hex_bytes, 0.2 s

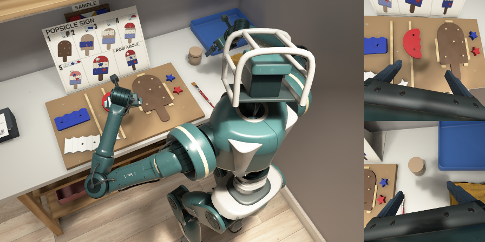R 203 997 1104, -32 87 38, 77 0 64, 110. L -188 1012 774, -9 87 49, 98 0 19, 110. Base. Camera 1158, 3 82 57, 100 -4 0

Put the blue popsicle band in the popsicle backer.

80080080080080080000080080080080080080000088076C830
